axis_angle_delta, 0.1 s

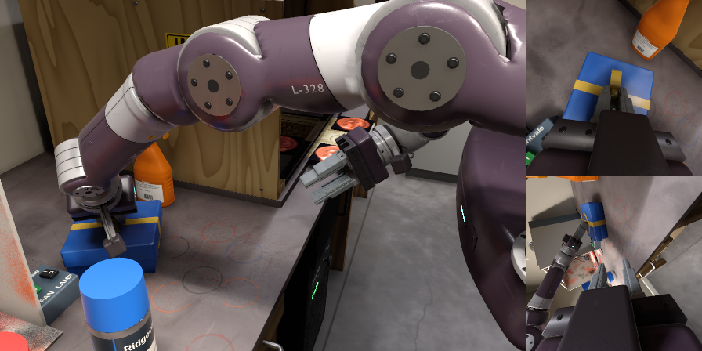R 364 -124 127, 73 48 -50, -41 -28 -87, 30. L 683 14 79, 37 -54 -76, -81 -58 2, 17. Camera 216 514 501, 31 -82 -47, -93 -36 1

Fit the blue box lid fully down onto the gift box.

right position: 0.0 0.0 0.0
left position: -0.1 0.0 -0.7; rotation: -0.41 -0.91 0.00 2.1; gripper: 0.8
